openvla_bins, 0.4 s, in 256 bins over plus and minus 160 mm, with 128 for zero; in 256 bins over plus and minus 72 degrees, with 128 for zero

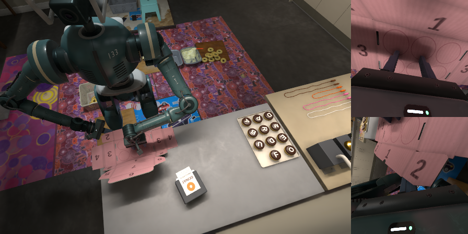R -378 99 1044, 83 28 48, -41 89 19, 0. L -209 169 974, 2 48 88, -97 23 -10, 53. Base. Camera 946, -2 -48 -88

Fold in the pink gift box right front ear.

138 120 102 127 136 123 2 128 128 128 128 128 128 126 128 128 128
